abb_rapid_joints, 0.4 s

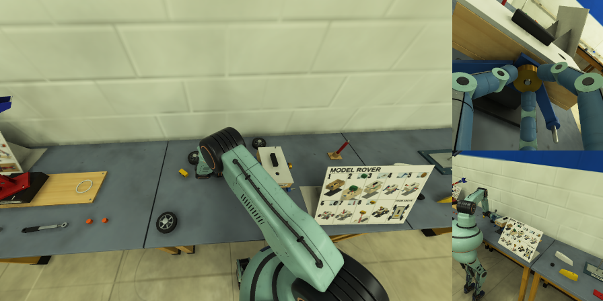R joints -32 70 86 -60 102 -112, 435 37 128, 0 -100 -1, -100 0 9, 25, tips 0 -21 146, 18 10 146, -17 11 146. Torso joints 322. Base. Camera 43 204 767, 62 -4 -78, -7 -100 0
MoveAbsJ [-32.3,70.3,85.9,-59.6,102.2,-111.8], vmax, fine, tool0;
g_MoveTo 25.3;
Set_thumb [0.0,-20.8,145.8];
Set_index [18.4,9.5,146.2];
Set_middle [-17.2,11.1,145.7];
Set_torso [322.1];
Set_base [0.0,0.0,0.0];

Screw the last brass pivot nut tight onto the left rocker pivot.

MoveAbsJ [-32.3,70.4,85.5,-59.4,102.5,-65.5], vmax, fine, tool0;
g_MoveTo 10.7;
Set_thumb [0.0,-6.3,138.9];
Set_index [-1.3,-1.5,135.2];
Set_middle [1.0,-0.1,134.9];
Set_base [0.1,-0.1,0.0];
